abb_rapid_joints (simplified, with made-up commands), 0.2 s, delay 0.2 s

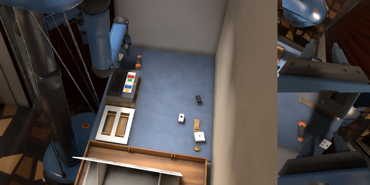R joints -40 -5 105 0 -100 -38, 326 -7 932, -1 0 -100, -98 20 1, 56. L joints 3 -36 130 0 -94 -24, 215 223 948, 0 0 -100, 36 93 0, 53. Torso joints 833. Base. Camera -441 -1192 2214, 39 53 -75, 80 -60 0
T_ROB_R: MoveAbsJ [-40.2,-5.1,105.0,0.1,-100.2,-38.4], v10, fine, tool0;
T_ROB_R: g_MoveTo 55.8;
T_ROB_L: MoveAbsJ [2.8,-36.0,129.8,-0.1,-94.1,-23.9], v10, fine, tool0;
T_ROB_L: g_MoveTo 52.8;
Set_torso [832.9];
Set_base [0.0,0.0,0.0];

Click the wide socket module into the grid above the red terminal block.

T_ROB_R: MoveAbsJ [-42.3,-2.9,102.0,0.1,-99.2,-72.3], v60, fine, tool0;
T_ROB_L: MoveAbsJ [2.8,-35.9,129.8,-0.1,-94.1,-23.9], v10, fine, tool0;
